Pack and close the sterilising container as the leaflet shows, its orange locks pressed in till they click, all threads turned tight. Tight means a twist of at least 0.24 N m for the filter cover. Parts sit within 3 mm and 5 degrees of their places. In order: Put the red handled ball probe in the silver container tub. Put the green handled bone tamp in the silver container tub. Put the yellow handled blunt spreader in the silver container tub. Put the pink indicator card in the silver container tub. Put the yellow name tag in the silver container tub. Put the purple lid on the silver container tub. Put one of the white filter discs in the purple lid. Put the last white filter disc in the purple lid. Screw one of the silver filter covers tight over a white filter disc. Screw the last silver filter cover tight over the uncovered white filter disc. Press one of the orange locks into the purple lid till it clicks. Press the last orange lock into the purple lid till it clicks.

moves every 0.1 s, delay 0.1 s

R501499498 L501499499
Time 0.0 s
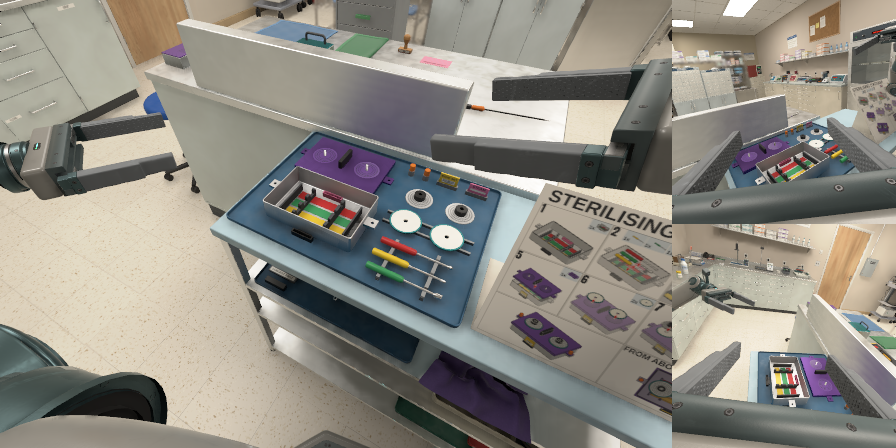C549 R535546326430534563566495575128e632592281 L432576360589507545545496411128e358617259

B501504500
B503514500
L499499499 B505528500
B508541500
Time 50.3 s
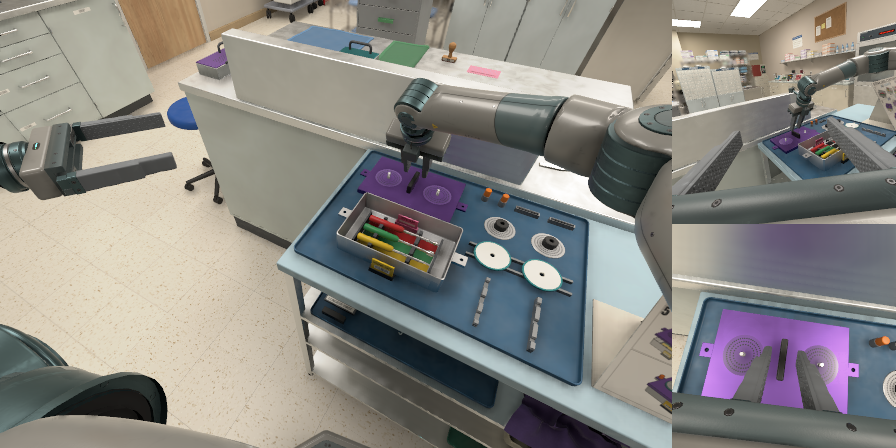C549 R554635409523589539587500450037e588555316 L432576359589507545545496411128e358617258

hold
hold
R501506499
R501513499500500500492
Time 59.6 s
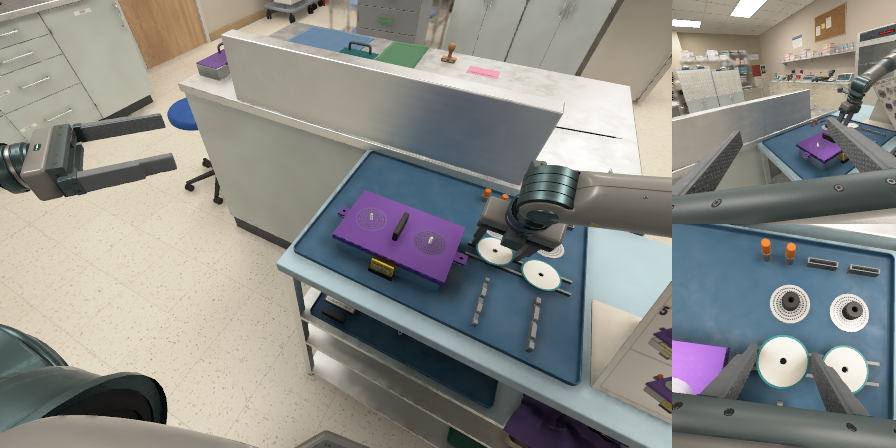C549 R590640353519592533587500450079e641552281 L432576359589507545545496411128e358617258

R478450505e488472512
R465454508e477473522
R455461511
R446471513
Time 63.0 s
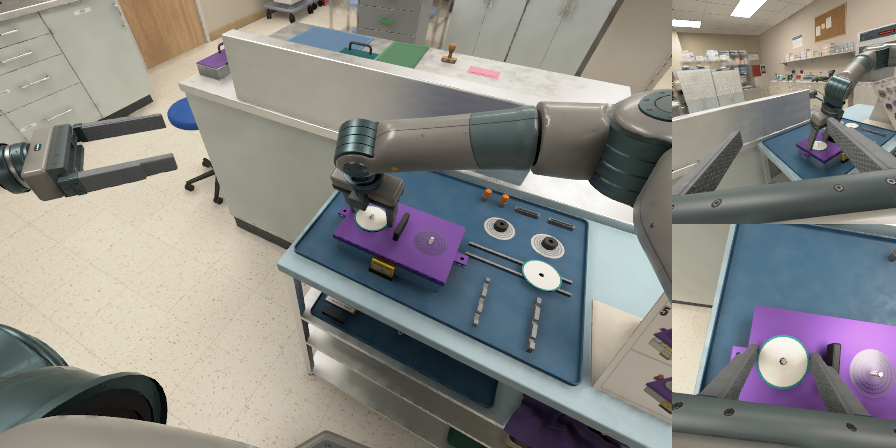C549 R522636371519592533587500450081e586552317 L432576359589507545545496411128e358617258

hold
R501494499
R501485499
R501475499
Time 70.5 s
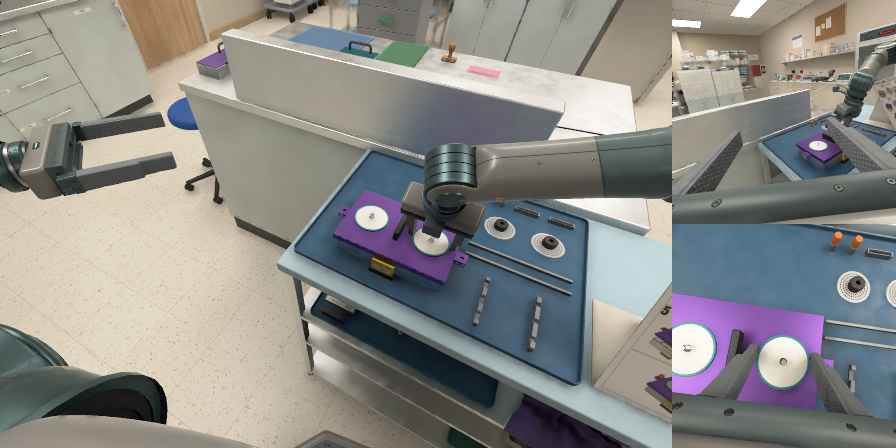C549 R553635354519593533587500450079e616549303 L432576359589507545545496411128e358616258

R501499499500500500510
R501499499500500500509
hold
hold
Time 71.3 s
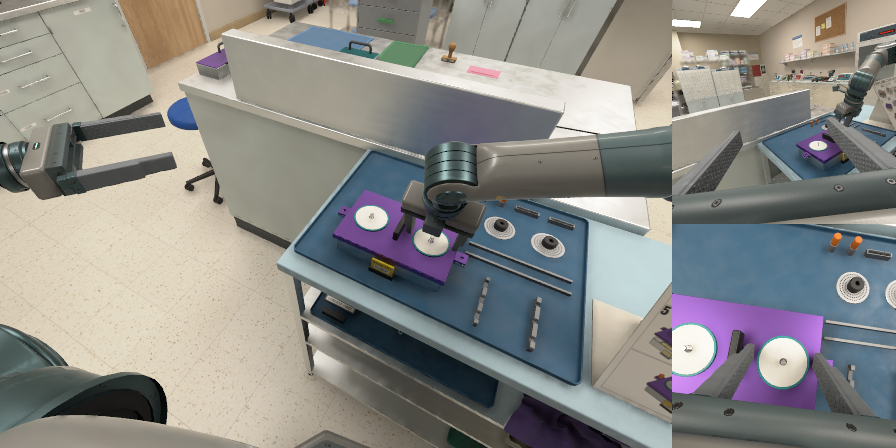C549 R553634354519593533587500450088e616549303 L432576359589507545545496411128e358616258

R504475499495485496500
R509479502492472493500
R516487505489462490497
R522493507487455489500e511484490
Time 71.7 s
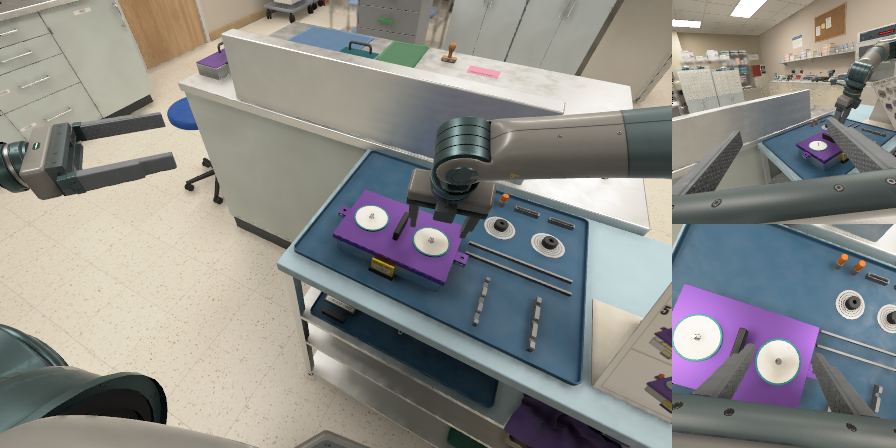C549 R554626355517594531595492470088e618542302 L432576359589507545545496411128e358616258

R526498509487452489494e511487490
R528500510487450489500
R530502510488449490493
R531503511488449491500
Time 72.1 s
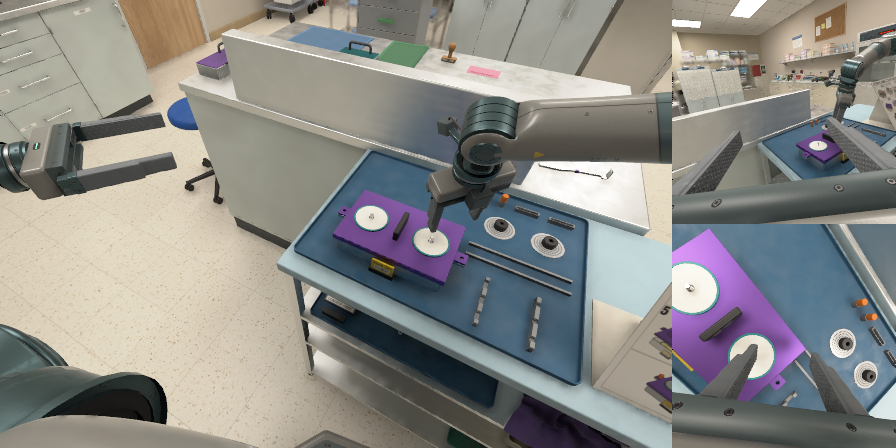C549 R563626358514596525594479528072e622538298 L432576359589507545545496411128e358616258

R532505512489449492493
R532506512489449492500
R533507512490449493493
R533508512490448494500e506506496
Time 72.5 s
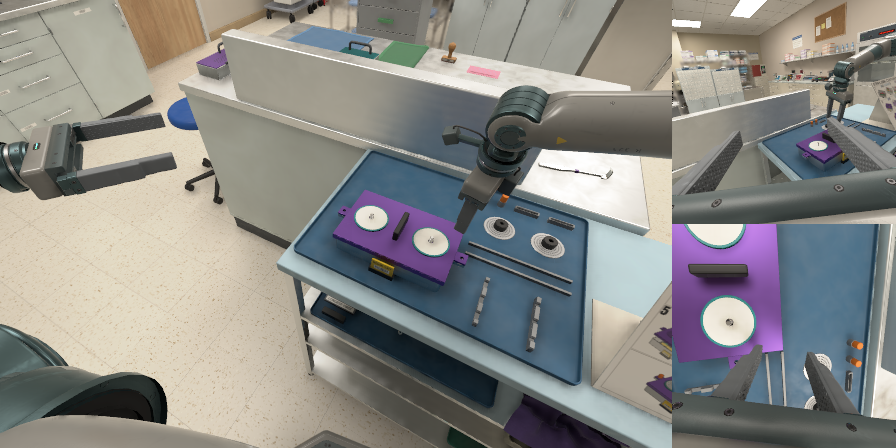C549 R573628362511598518559479578058e626538294 L432576359589507545545496411128e358616258

R533509512490448495493
R532509512491448495500
R532510512492448496500
R532511512492448497500
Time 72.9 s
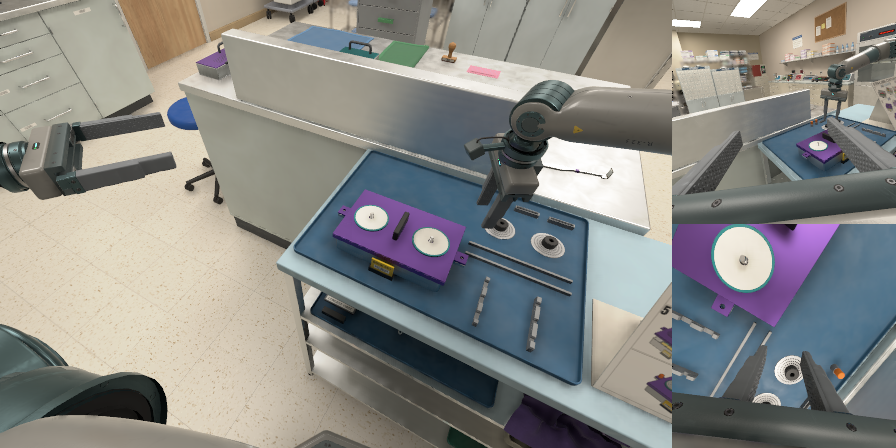C549 R586631367507599511494489599051e629542292 L432576359589507545546496411128e358616258

R531512511492447498500
R529512510493447499500
R527513510494447499500
R524513508495449500500
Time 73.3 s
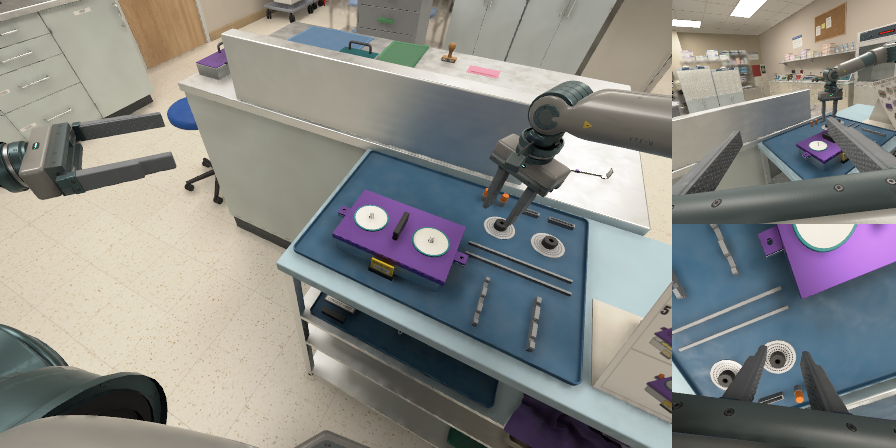C549 R595635371503600506443497582051e629546293 L432576359589507545545496411128e358616258

R521513507495452500500e493514506
R514511504496461501500e493511506
R509509502497471501500
R504505500499483501500
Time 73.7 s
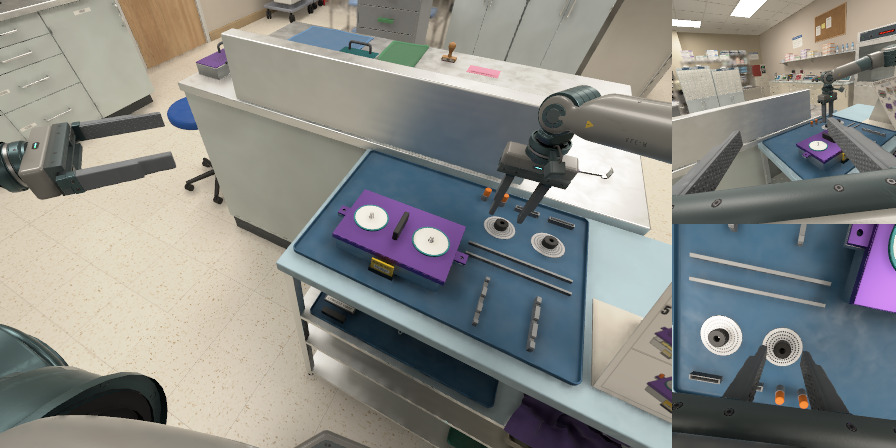C549 R601640373501600501409500542051e628551294 L432575359589507545546495411128e357616258

hold
hold
hold
hold
R500504498
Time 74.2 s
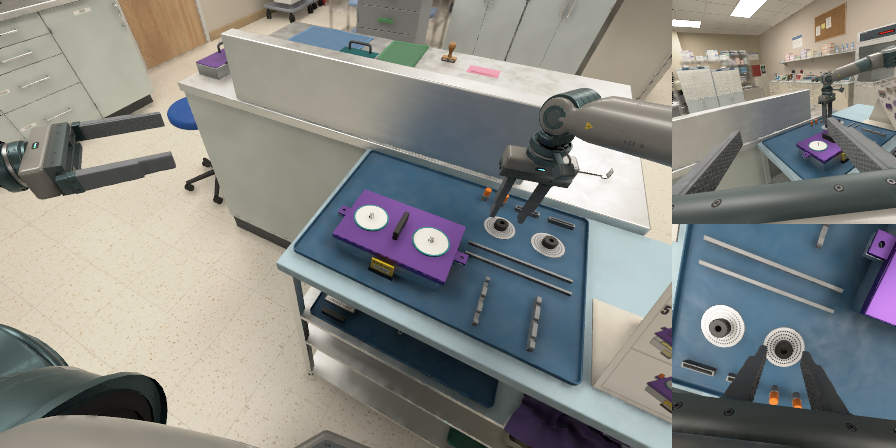C549 R602641374500600500405500532051e628552295 L432575359589507545545496411128e357616258

R500510498500500500493
R500516498
R501519499
R501516499
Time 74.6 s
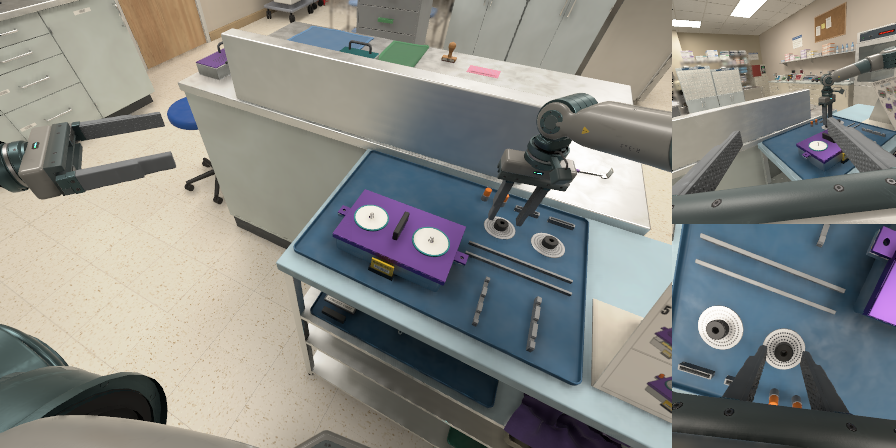C549 R602643374500600500405500532051e627554295 L432575359589507545545496411128e358616258

R501512499
R500506498
hold
R500500499
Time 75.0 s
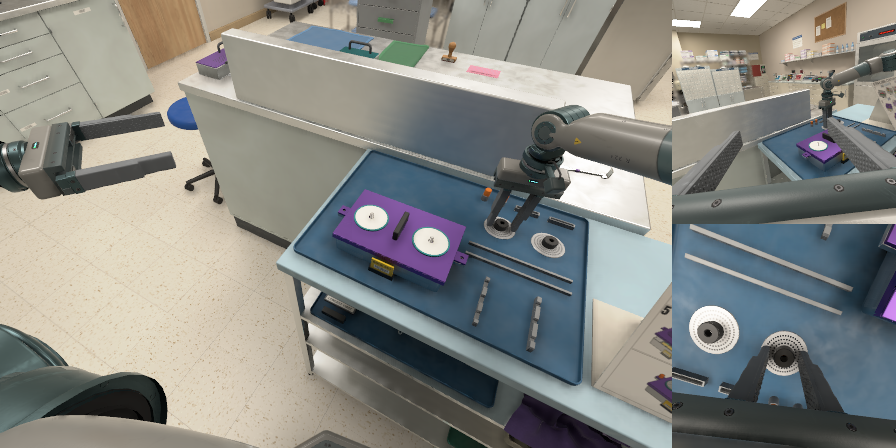C549 R602649373500600500405500532044e627557295 L432575359589507545545496411128e357616258

R501499499500500500460
R501499499500500500460
R501499499500500500490
R500499499500500500490
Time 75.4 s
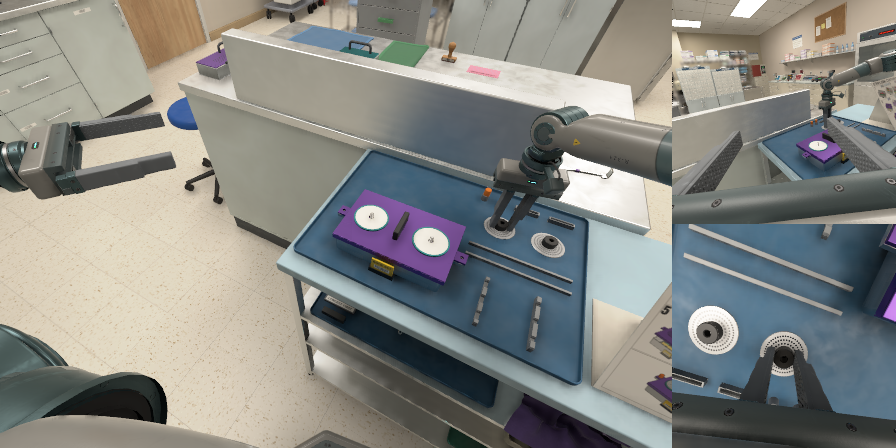C549 R602649374500600500405500532028e627557295 L432575359589507545545496411128e358616258

R500498499500500500490
R499490499
R496480498500499500500
R482468497500494500500
R467462496500488500500
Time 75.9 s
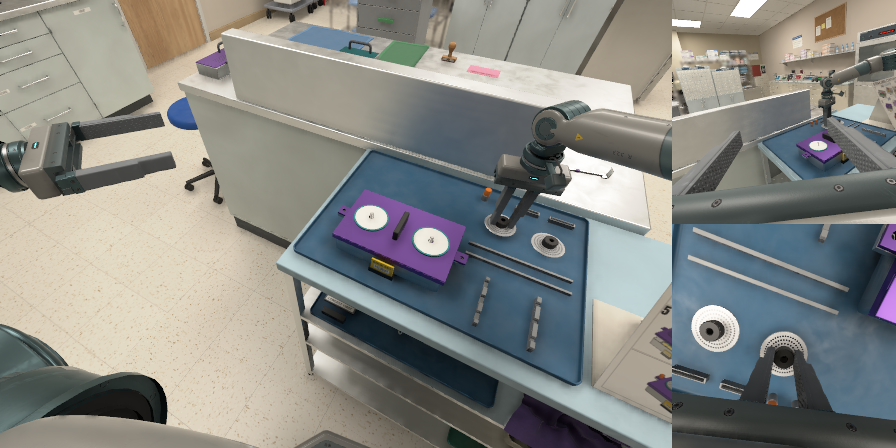C549 R601645373500600500405500531028e627556295 L432575359589507545545496411128e357616258

R451462496500483500500
R442466495500480500500
R437472495500478500500e476483517
R435476494500477500500e472484519
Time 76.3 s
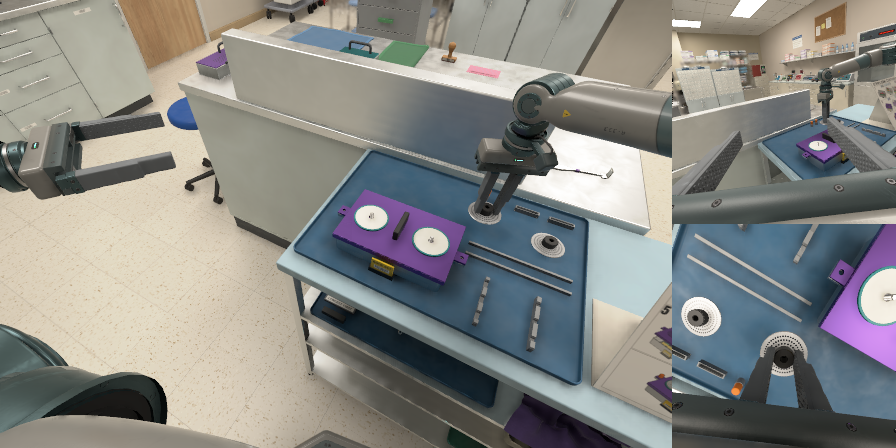C549 R584633373500600500401500512028e624549298 L432575359589507545545496411128e358616258

R434479494500477500500e469485519
R433482494500477501500
R432484494500477501500
R432486494500476501500
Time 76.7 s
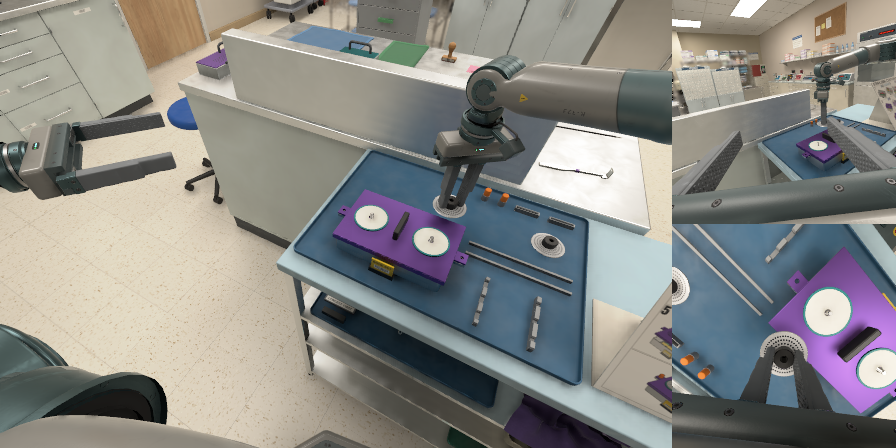C549 R561626371501600500401501484028e614543304 L432575359589507545545495411128e358616258

R431490494500476500500
R431493494500476500500
R433497494500477500500
R438501494500478501500
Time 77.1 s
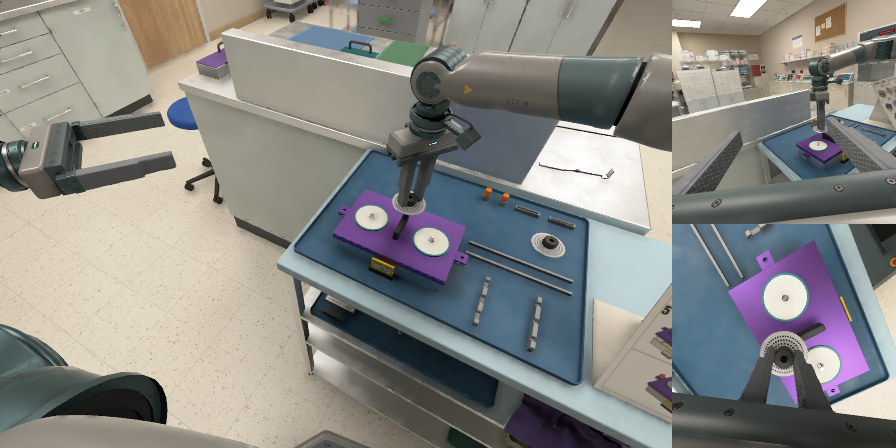C549 R538623370501600500410501457028e601542311 L432575359589507545545496411128e358616258

R452506495500483501500
R468510497500489501500
R485508498
R495505498501498500500
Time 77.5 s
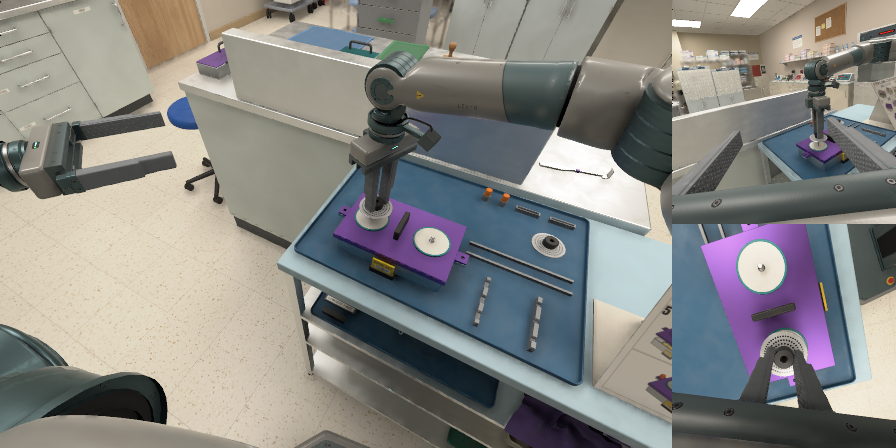C549 R522625369500600500420500441028e588544316 L432575359589507545545495411128e358616258

R500501498501499500500
hold
hold
R501503499
R501508500e497504501
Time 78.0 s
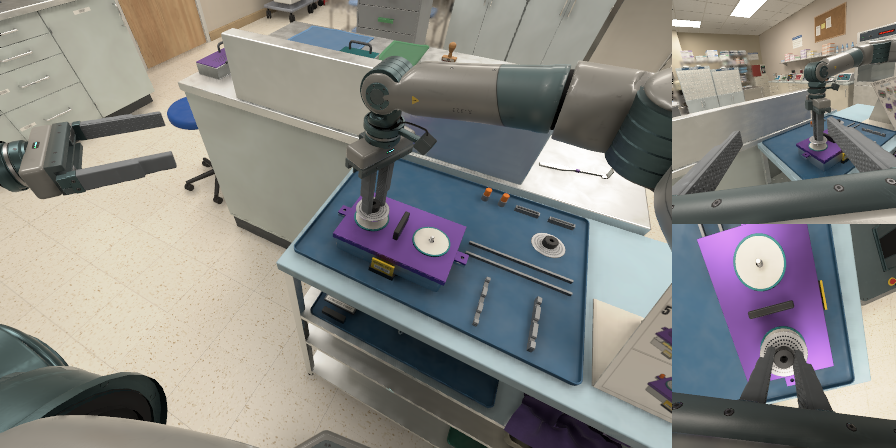C549 R521626369500600500420500439028e587545316 L432575359589507545545496411128e358616258

R501512500e497506501
R501511500e497506501
R501510499e496508502
R501508498e498507501
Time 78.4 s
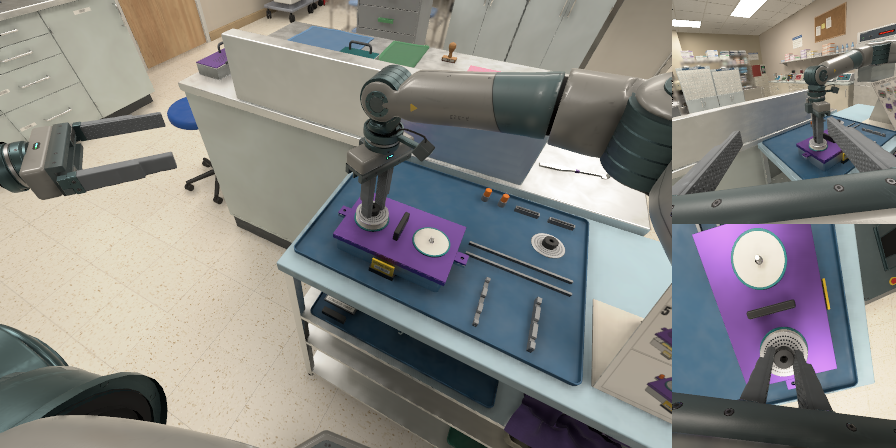C549 R521630369500600500420500440028e587547316 L432576359589507545545496411128e358616258

R501506498e496505502
hold
hold
hold
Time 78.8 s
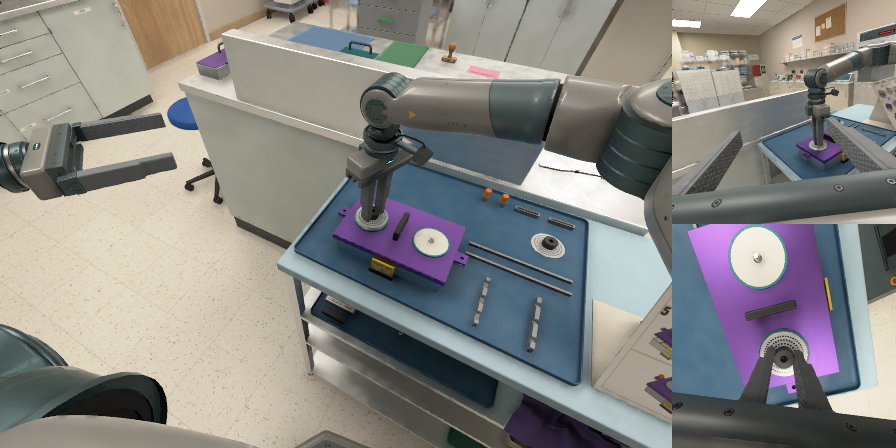C549 R521633369500600500420500439028e586548316 L432576359589507545545496411128e358616258

hold
R501500499500518500500
R501501499500537500500
R501501499500555500500
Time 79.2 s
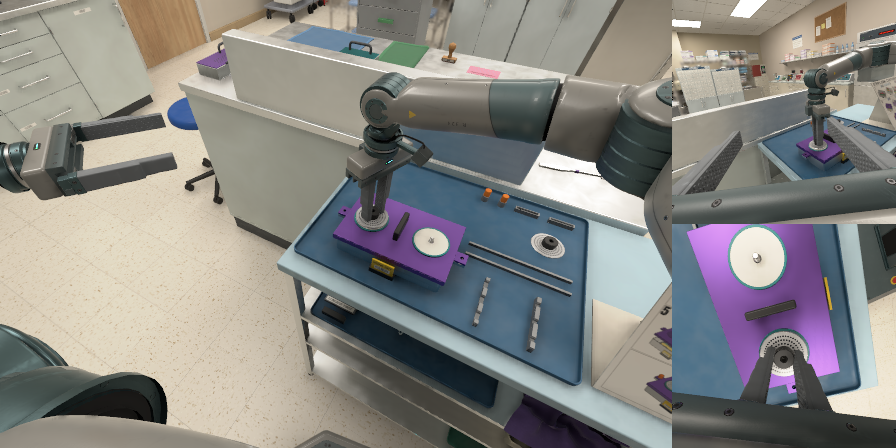C549 R521633369500600500415500447028e586548316 L432576359589507545545496411128e358616258

R501501499500563500500
R501501499500567500500
R501501499500568500500e495494501
R501501499500569500500
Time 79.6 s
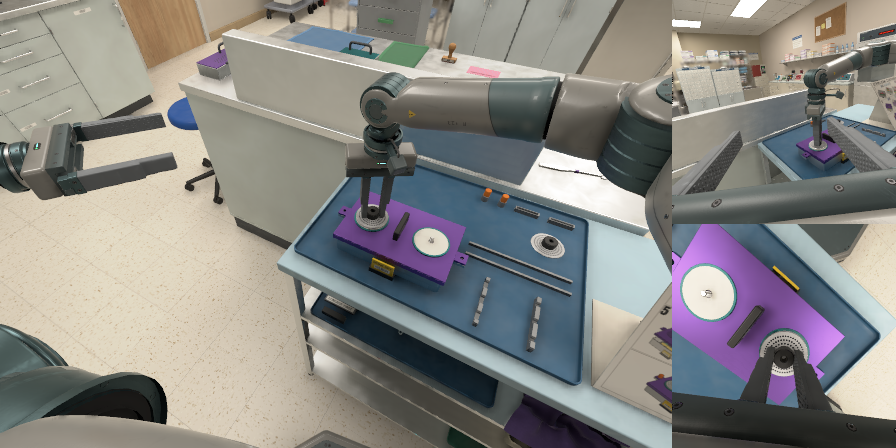C549 R521633369500600500400500507028e586547317 L432576359589507545545496411128e358616259

R501501499500569500500
R501501499500569500500
R501500499500569500500
R501500499500569500500
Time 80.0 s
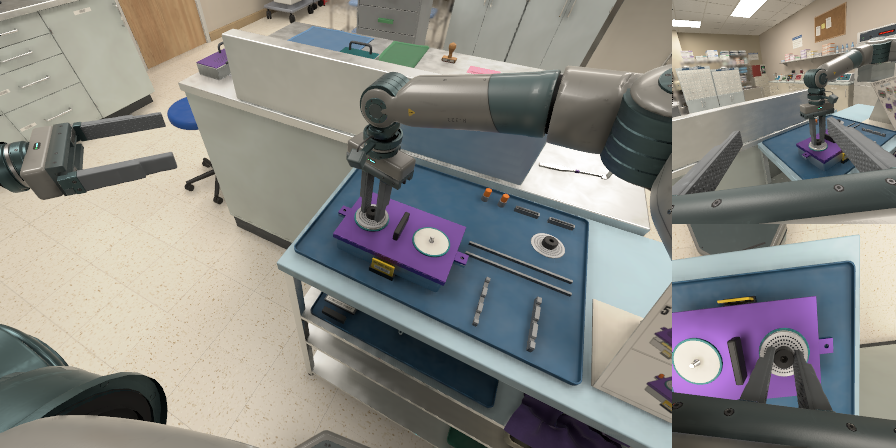C549 R521633369500600500444500583028e585544317 L432576359589507545545496411128e358616259

R501501499500569500500e494493501
R501501498500569500500
R501501498500569500500
R501500498500569500500
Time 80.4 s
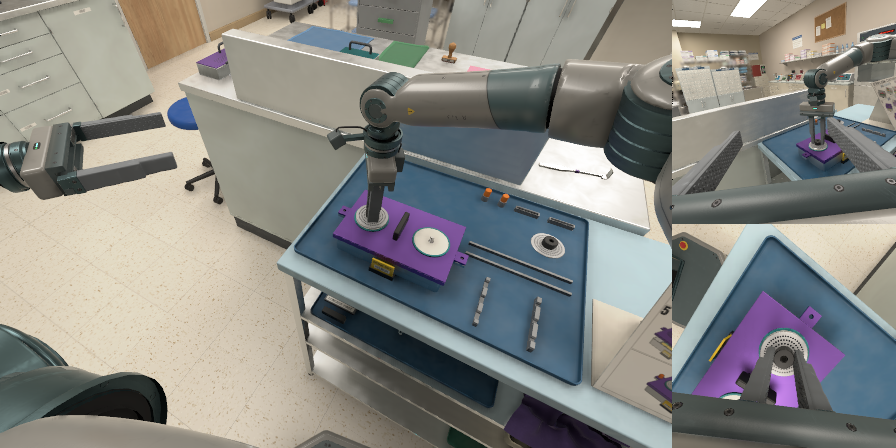C549 R521633369500600500522500598028e584541317 L432576359589507545545496411128e358616258

R501500498500569500500
R501500498500569500500
R501500498500569500500e493490500
R501500498500568500500
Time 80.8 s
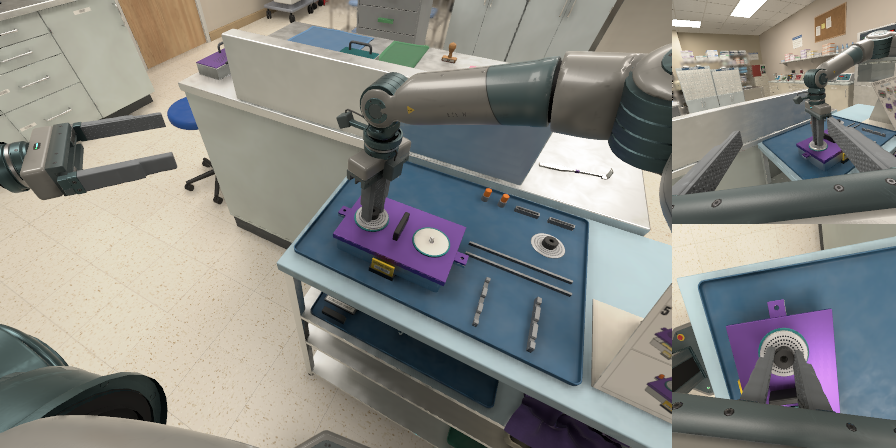C549 R521633369500600500586500551028e583538316 L432576359589507545545496411128e358616258

R501500498500568500500
R501501498500568500500
R500501498500568500500e490489500
R500500498500568500500
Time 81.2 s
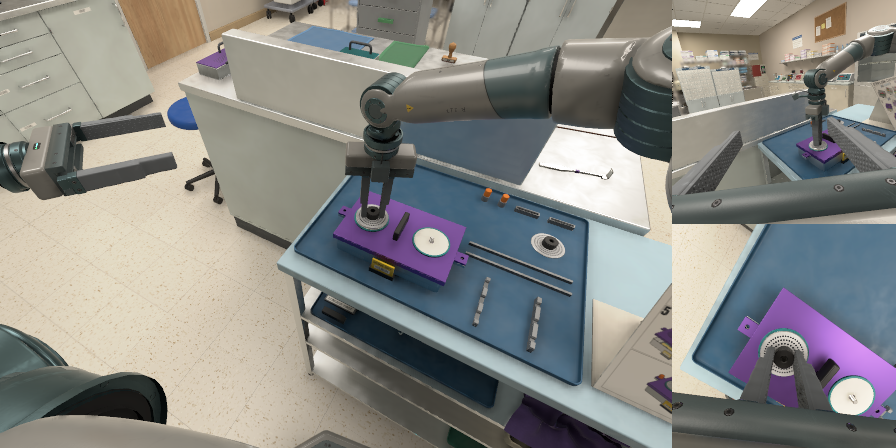C549 R521633369500600500599500483028e581535316 L432576359589507545545496411128e358616258

R500500498500569500500
R500500498500569500500
R500500498500568500500
R500500498500568500500
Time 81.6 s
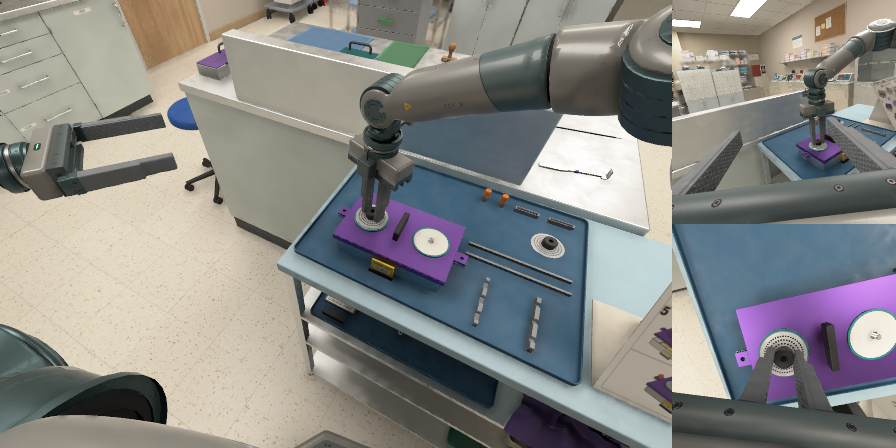C549 R521633369500600500556500417028e578531316 L432576359589507545545496411128e358616258

R500500498500566500500e485487499
R500500499500555500500
R500501499500540500512
R500501499500523500500
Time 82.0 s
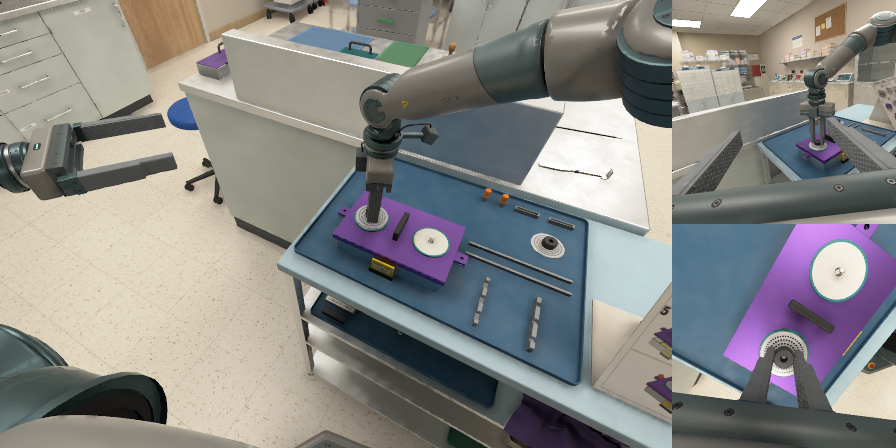C549 R521633369500600500482500402028e574525315 L432576359589507545545496411128e358616258

hold
hold
R501500499
hold
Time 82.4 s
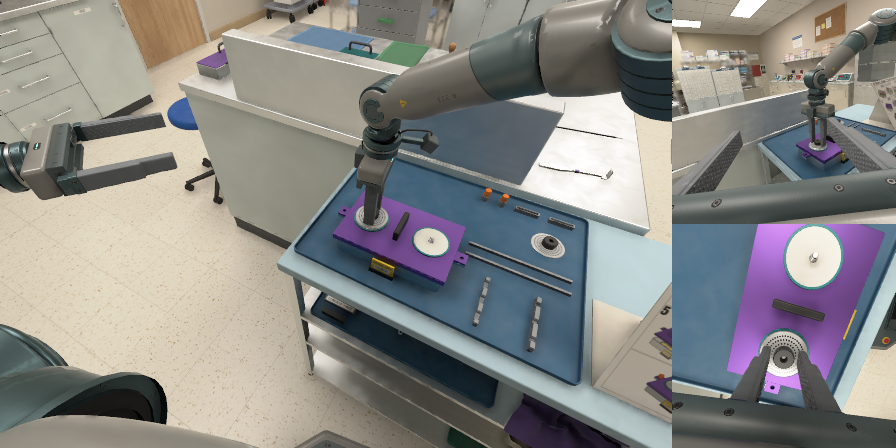C549 R521634369500600500463500407040e573524315 L432576359589507545545496411128e358616258

R501498498500497500500
R501498498500482500500
R501499499500464500500
R501499499500447500500
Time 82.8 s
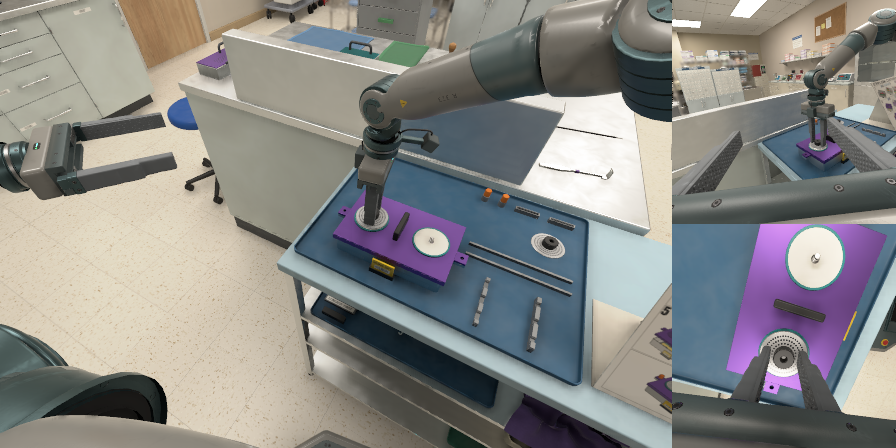C549 R521633369500600500468500405040e573525315 L432576359589507545545496411128e358616258

R500499499500438500500
R500499499500434501500
R500499499500432501500
R501499499500432501500
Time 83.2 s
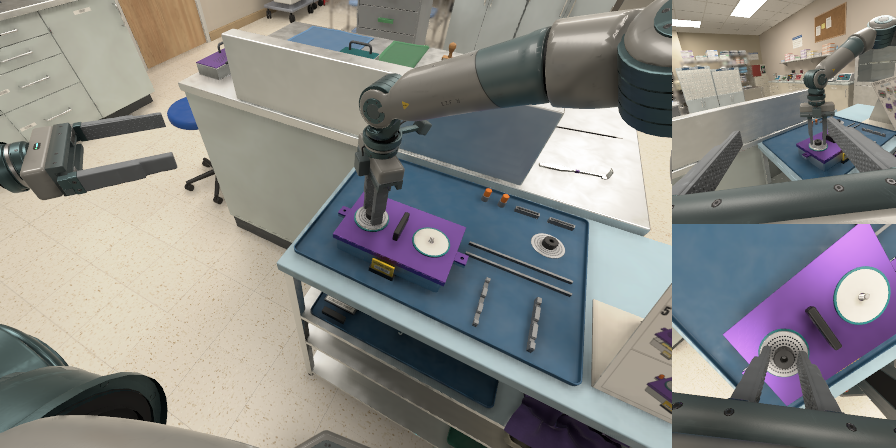C549 R521633369500600500543500410040e578531316 L432576359589507545545496411128e358616258

R501499499501431500500
R501499498501431500500e506512501
R500499498501431500500
R501499498500432500500
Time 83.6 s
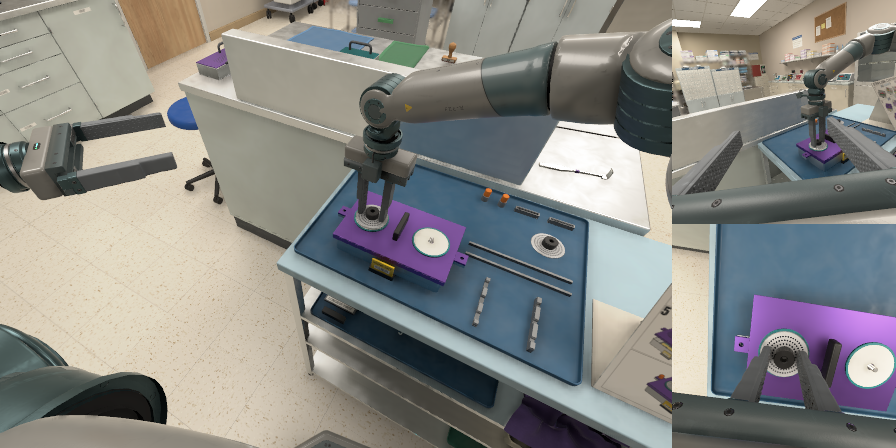C549 R521633369500600500592500460040e581534316 L432576359589507545545496411128e358616258

R501499499500432500500
R501499499500432500500
R500499499500432501500
R500499499500432500500
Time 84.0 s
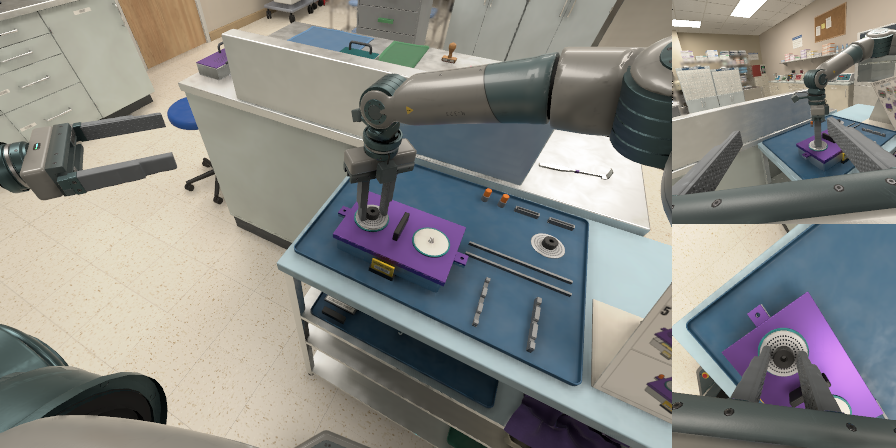C549 R521633369500600500592500539040e583539316 L432576359589507545545496411128e358616258

R501499498500432500500e501509501
R501499498500431500500
R501499499500431500500
R500499499500431500500
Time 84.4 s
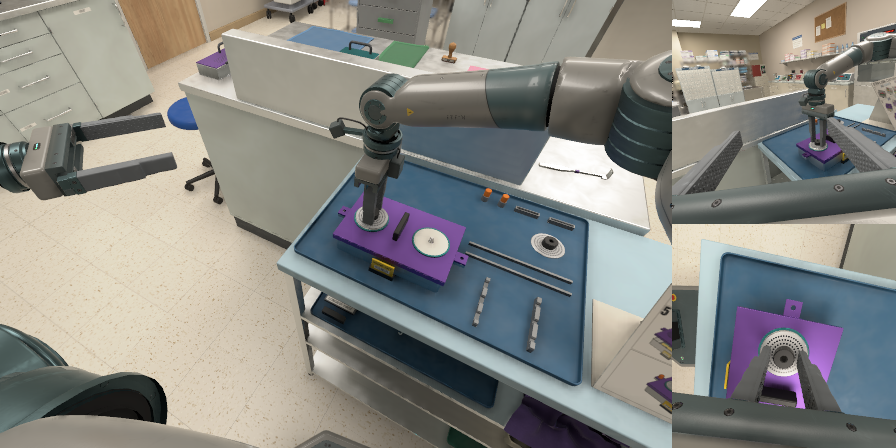C549 R521633369500600500525500597040e584542316 L432576359589507545545496411128e358616258

R501499499500432500500
R501499498500432500500
R501499498500432500500
R501499498500431500500e499506501
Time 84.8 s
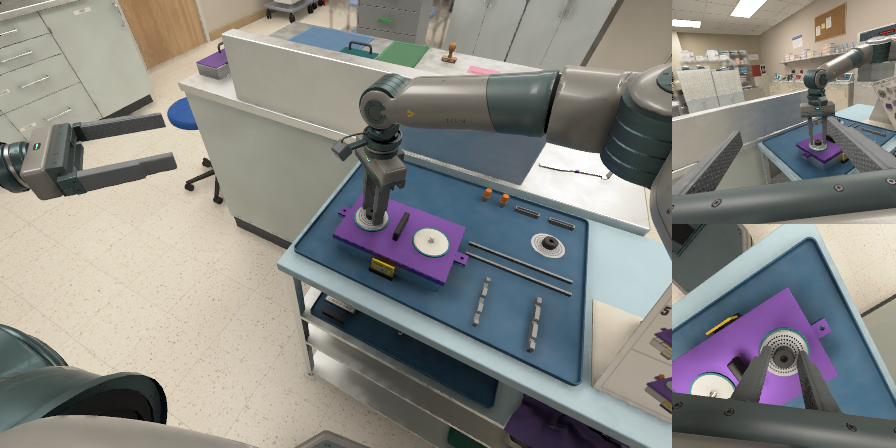C549 R521633369500600500456500590040e585545316 L432576359589507545545496411128e358616258

R500499498500431500500
R500499499500432500500
R500499499500432500500
R501499499500432500500
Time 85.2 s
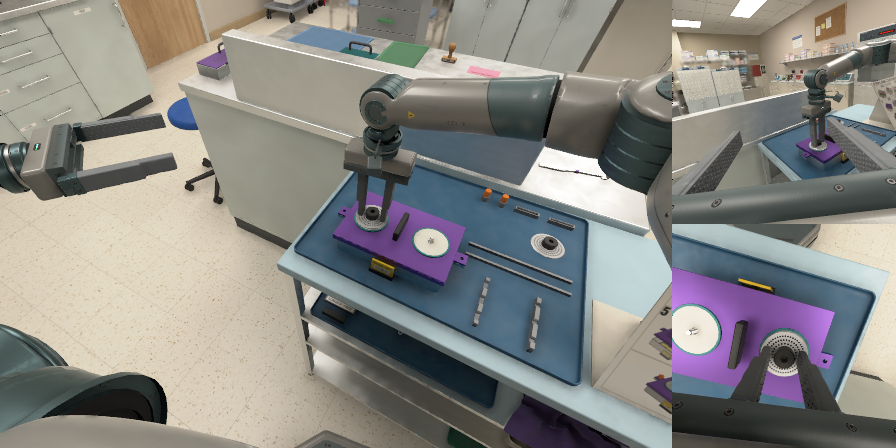C549 R521633369500600500405500530040e586547316 L432576359589507545545496411128e358616258

R501499499500434500500
R501499499500445500500
R501499499500459500500
R500499499500477500500
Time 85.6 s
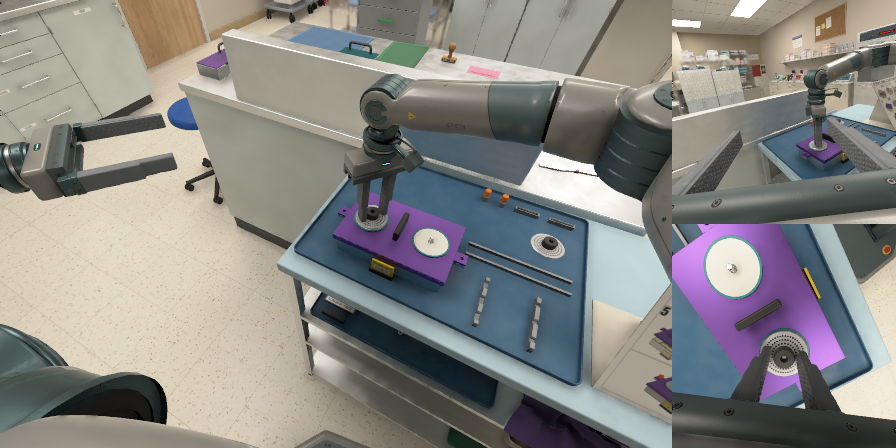C549 R521633369500600500413500450040e586550316 L432576359589507545545496411128e358616258

R500499498500489500500
hold
R501499498500500500460
hold
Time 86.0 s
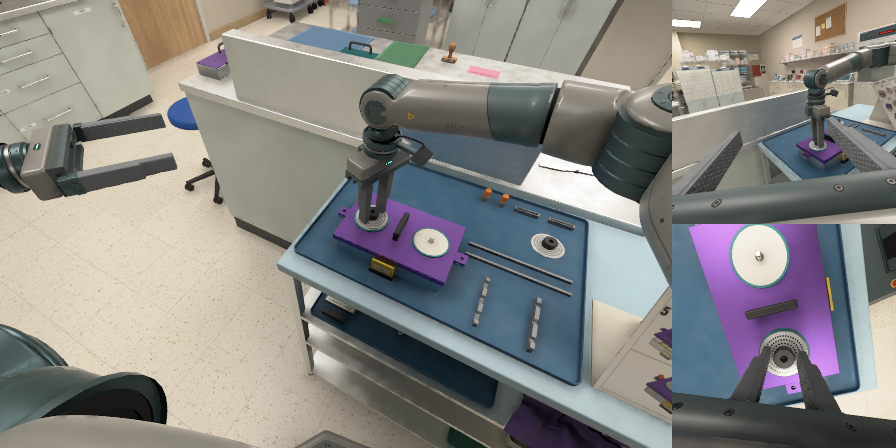C549 R521633369500600500422500438040e586550316 L432576359589507545545496411128e358616258

hold
hold
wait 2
R501499499500518500500
R501499499500536500500e496496501
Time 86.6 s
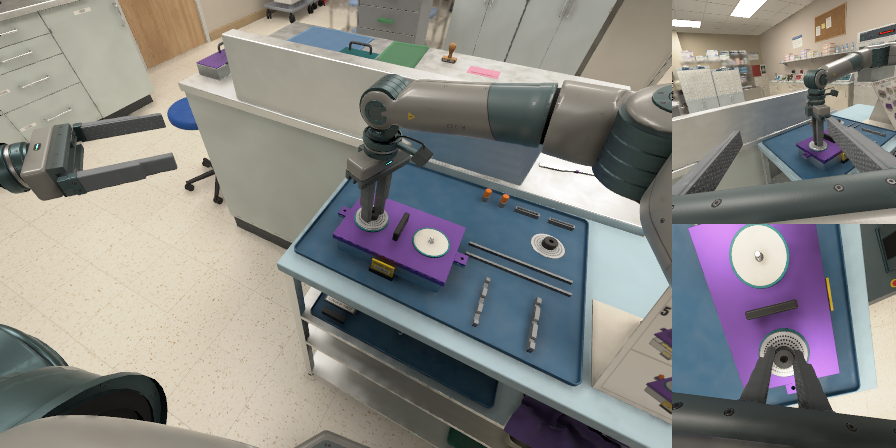C549 R521633369500600500421500438028e587550316 L432576359589507545545496411128e358616258

R501499499500554500500
R501499499500562500500
R501499499500566500500
R500499499500568500500
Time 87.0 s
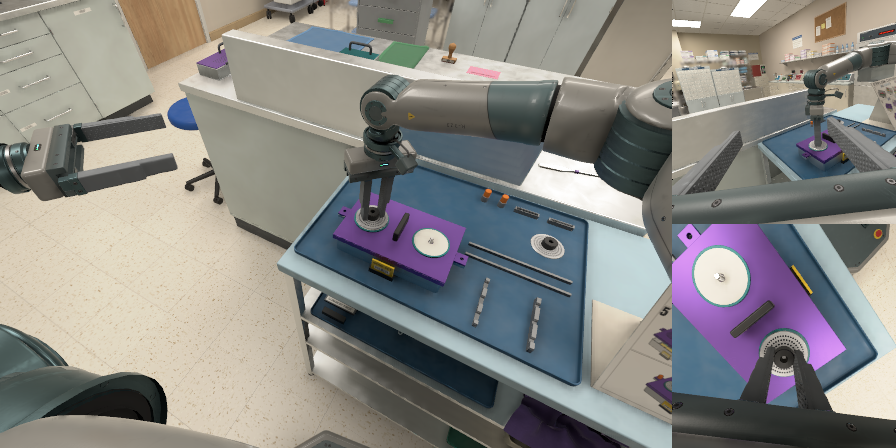C549 R521634369500600500401500486028e586549316 L432576359589507545545496411128e358617258

R500499498500568500500
R500499498500568500500e495494501
R501499498500568500500
R501499498500568499500
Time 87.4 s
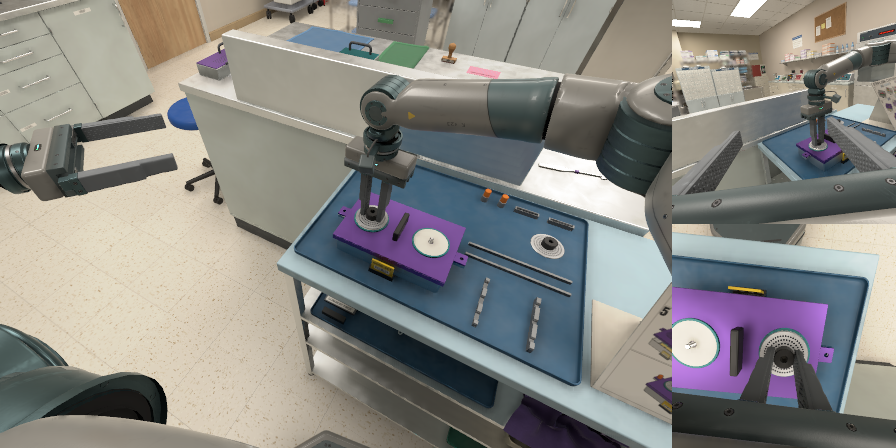C549 R521634369500600500421500561028e586547316 L432576359589507545545496411128e358617258

R501499498500568499500
R501499498500568500500e494492501
R500499498500568500500
R500499498500568500500
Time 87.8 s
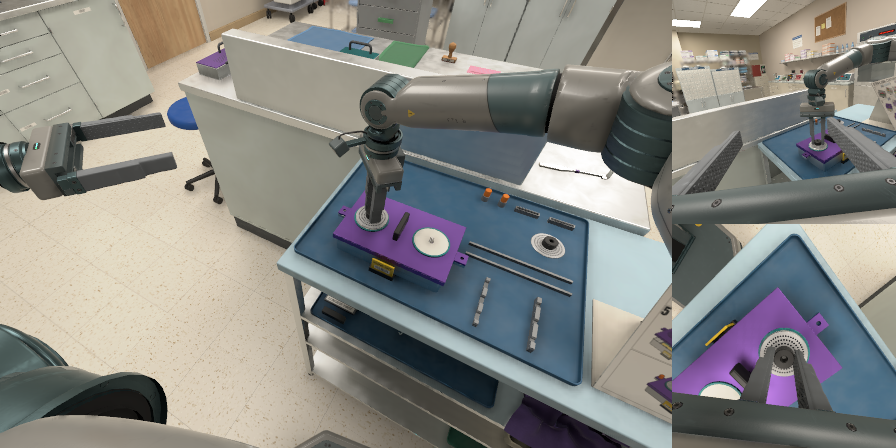C549 R521633369500600500490500599028e585544316 L432576359589507545545496411128e358616258

R500499498500568500500
R501499499500568500500
R501499499500568500500
R501499499500568500500e494491500
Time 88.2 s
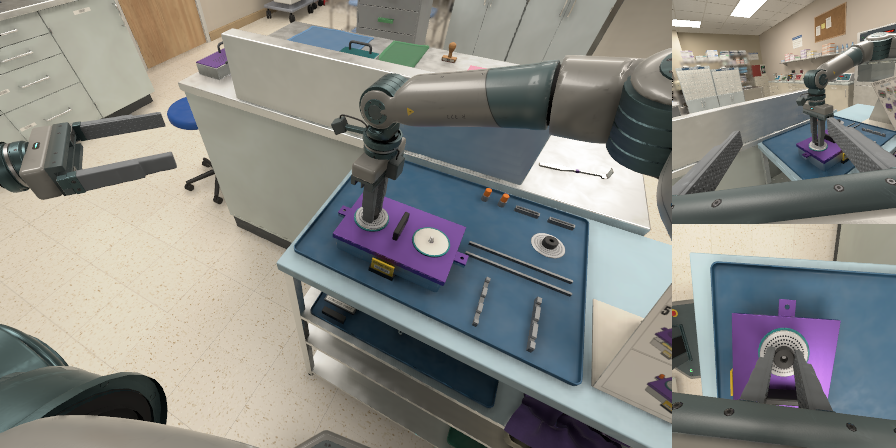C549 R521633369500600500565500576028e584540316 L432576359589507545545496411128e358616258

R501499499500568500500
R501499499500568500500
R501499499500568500500
R501499499500568500500e490488500
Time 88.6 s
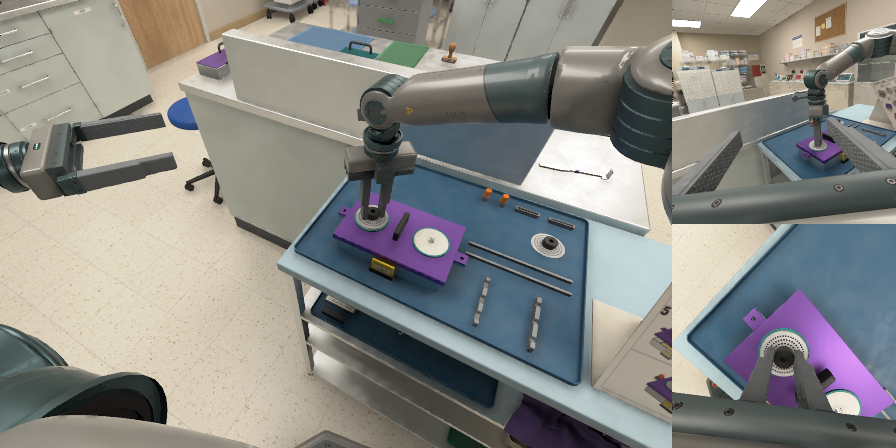C549 R521633369500600500600500506028e582537316 L432576359589507545545496411128e358616258

R501499499500569500500
R501499499500569500500
R500499499500568500500
R500499499500568500500
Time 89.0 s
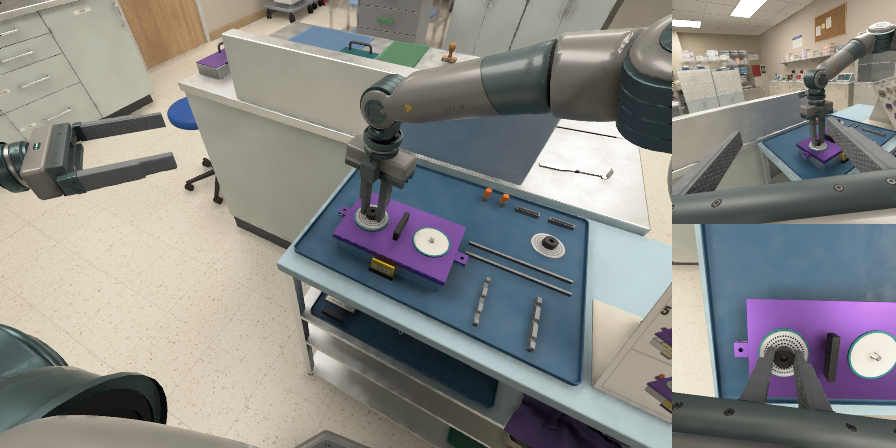C549 R521633369500600500566500425028e579531316 L432576359589507545545496411128e358616258

R500499499500568500500
R501499498500566500500
R501499498500555500500
R501499498500540500512
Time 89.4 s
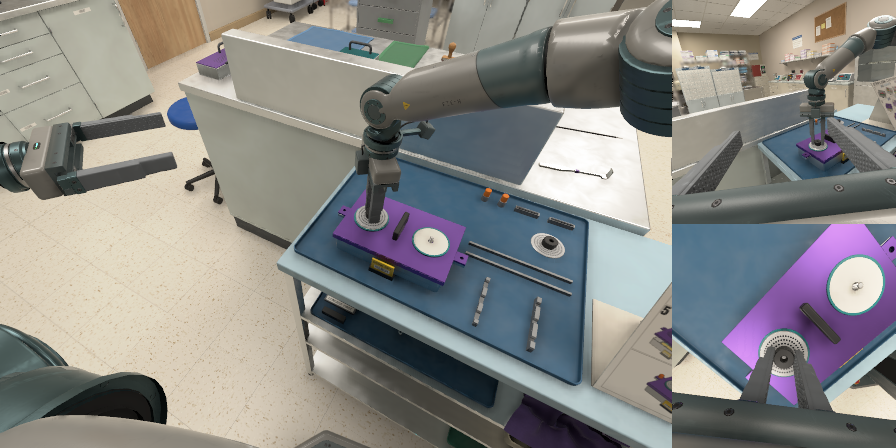C549 R521633369500600500493500400028e576527315 L432576359589507545545496411128e358616258

R501499498500523500500
hold
R501499499
R500499499500497500500
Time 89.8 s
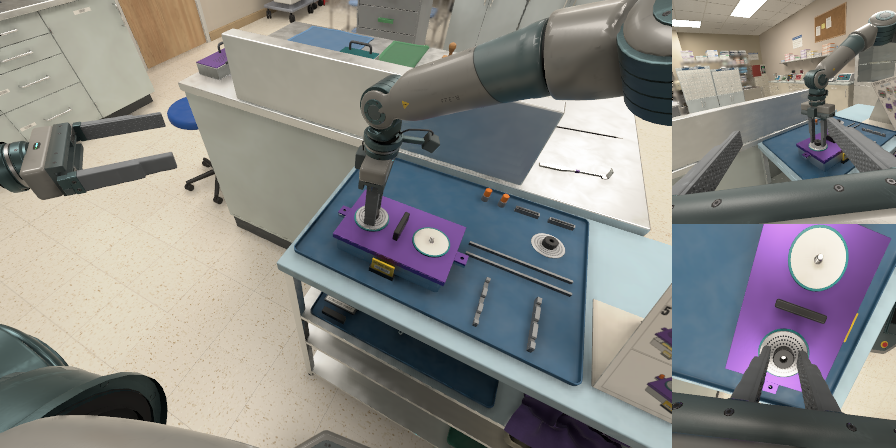C549 R521633369500600500466500406040e575525315 L432576359589507545545496411128e358616258

R500499499500482500500
R500499499500464500500
R501499499500447500500
R501499499500438500500
